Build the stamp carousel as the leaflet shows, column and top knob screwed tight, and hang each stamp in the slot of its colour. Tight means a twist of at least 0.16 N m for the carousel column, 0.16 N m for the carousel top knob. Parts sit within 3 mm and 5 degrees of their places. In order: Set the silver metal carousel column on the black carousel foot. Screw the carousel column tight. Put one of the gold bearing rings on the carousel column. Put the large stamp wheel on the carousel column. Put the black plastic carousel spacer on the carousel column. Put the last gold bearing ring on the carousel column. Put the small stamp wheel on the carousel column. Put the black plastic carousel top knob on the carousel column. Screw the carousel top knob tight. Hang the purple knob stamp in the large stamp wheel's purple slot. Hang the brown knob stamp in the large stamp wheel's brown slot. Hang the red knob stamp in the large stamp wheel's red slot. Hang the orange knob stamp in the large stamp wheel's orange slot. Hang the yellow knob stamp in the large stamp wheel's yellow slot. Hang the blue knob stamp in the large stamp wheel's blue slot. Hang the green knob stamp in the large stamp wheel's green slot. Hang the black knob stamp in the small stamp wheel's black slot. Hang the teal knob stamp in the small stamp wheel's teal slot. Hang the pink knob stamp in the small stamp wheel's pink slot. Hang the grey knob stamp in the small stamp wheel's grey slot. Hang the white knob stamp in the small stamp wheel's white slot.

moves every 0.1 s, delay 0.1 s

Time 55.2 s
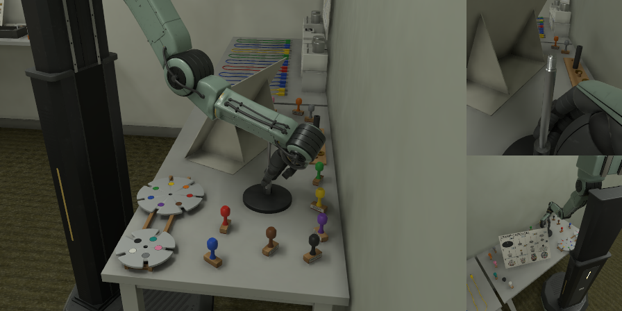C528 R521661521454587518536500593029t519532648i531580650m508580649r487548580e470587523

R501498503499473500500
R501498501500489501500
hold
hold
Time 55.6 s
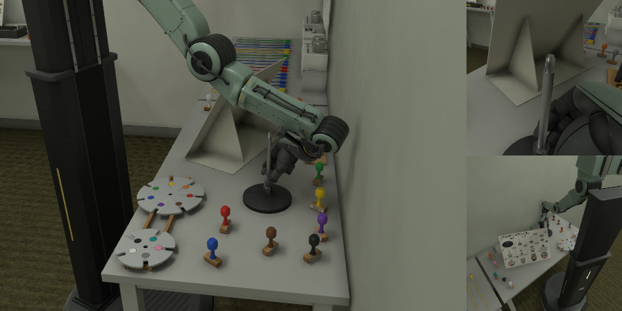C528 R522661522450586502504500600029t519532648i531580650m508580649r487548580e483578524

hold
hold
Rt501502501i500496500m500498501
R500500500500501499500t501505501i500494500m500495501
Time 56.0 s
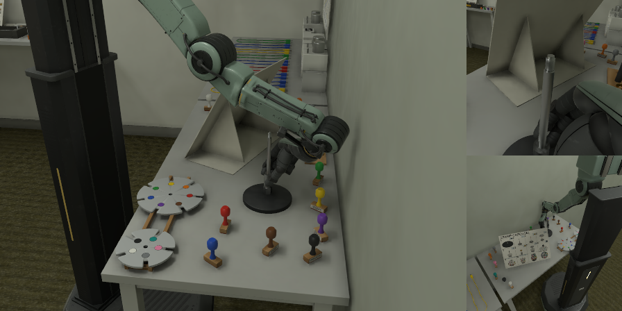C528 R522661521450586502504500600028t519532648i531580650m508580649r487548580e484577523

Rt500504500i500494499
R499500499500500500500t500506500i500494500m500494500
R500500500t500506500i500496500m500494500
R500500500500503500500t500503499i499498499m500498499
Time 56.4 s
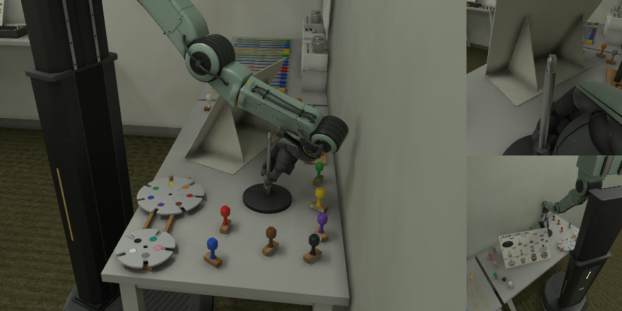C528 R522661521450587502505500600017t519538649i531573650m508575651r487548580e483578524

R500500498500517500500t501508497i499496498m500496497r500501497
R499500496500532500500t501513495i499495497m500495496r500500496
R497500496500539500500t501515495i499493498
R497500497500540499500m500495498r500500497
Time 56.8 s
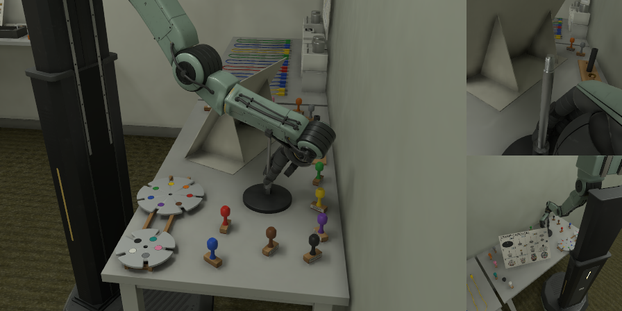C528 R522661521454587518537501593014t519540648i531573649m508573649r487548577e475584523

R497500498500540499500t502514496i498492498m499493498r500500497
R496500498500541500500t503513496r500500497
R496501499500542500500t503514496r500500497
R496501499500542500500m500494498r500501497
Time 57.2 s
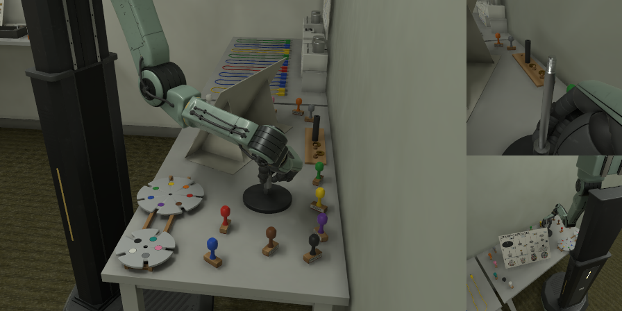C528 R521661521473587542585500553013t518540648i531572650m508573649r487548573e451597530

R495501500500542499500r500501497
R496501501500542499500
R496501502500541500500r500501498
R497501502500538500500
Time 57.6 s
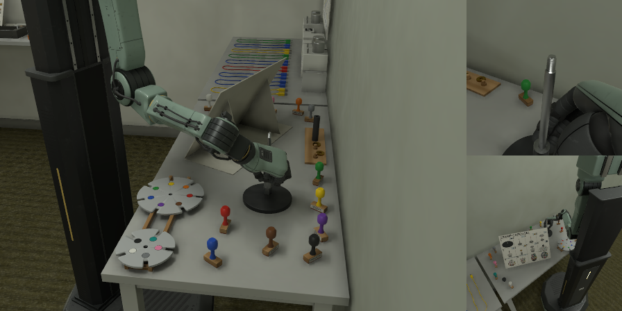C528 R521661521504587550600500492013t518540648i530572650m508573649r487549570e429604547

R497502503500534500500
R498501502500523500500t504515496r499502499
R500501502499510500500
R501501501499502500500
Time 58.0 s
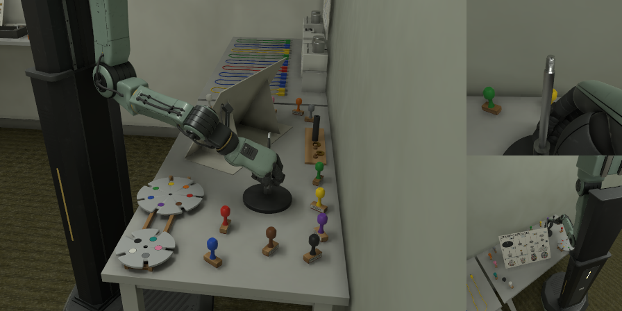C528 R520661521524586544588500453013t518540648i530573650m508573649r487551568e413603562

hold
Rt504513496m500495498
Rt502506498i500497499m500498499
Rt499500500i500501500m500501500
Rt500499500
Rm500501500
Rt501500500i500501500m500501500
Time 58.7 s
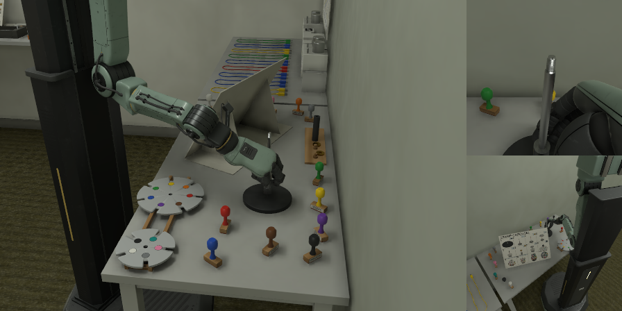C528 R520661521525587543587499451017t517538648i531574650m508574650r486552568e412603562

Rt501499500i500502500m500502500
Rt501495500i500506500m500506500r500499502
Rt501494500m500506500r500498506
Rt501496500m500503500r500499506
Rr500499507
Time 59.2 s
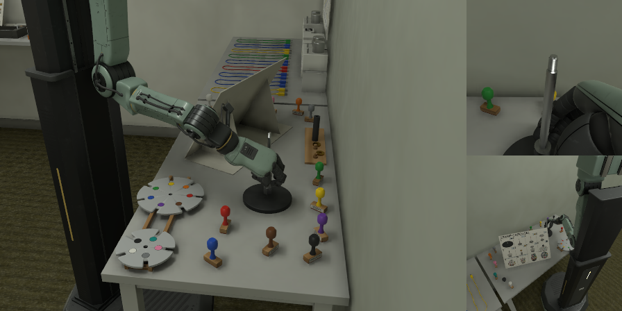C528 R520661521525587543587499451026t518534648i531579650m508580649r486551570e412603562

R501501499500490500500r501499506
R502501499500475500500r501498505
R504500497500467500500
R505499497500462501500
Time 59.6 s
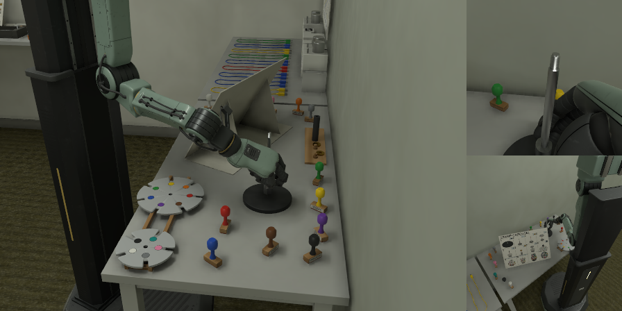C528 R520661522517587547594499467028t519532648i531580650m508580649r487549578e418604558

R504498498500458501500
R504498499500457500500
R504499500501457500500
R505499501500457501500
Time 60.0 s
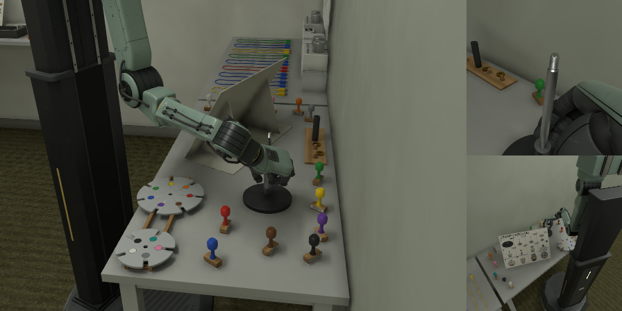C528 R521662521487587547596499527028t519532648i531580650m508580649r487548579e437602539

R505498501500458501500
R504498502500458501500
R503498502500458500500
R503498503500459500500
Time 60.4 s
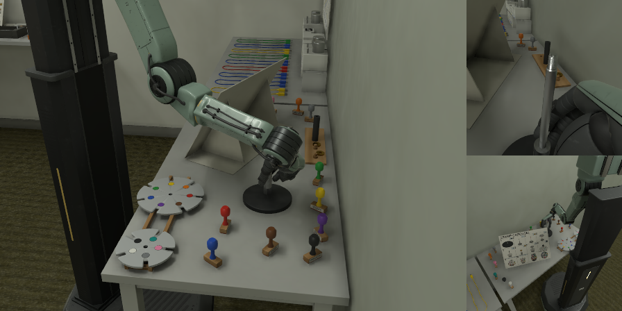C528 R521662521464587533568500574028t519532648i531580650m508580649r487548579e461592525

R502499504499460501500
R502499503499467501500
R501498502500483500500
R500498500500495500500
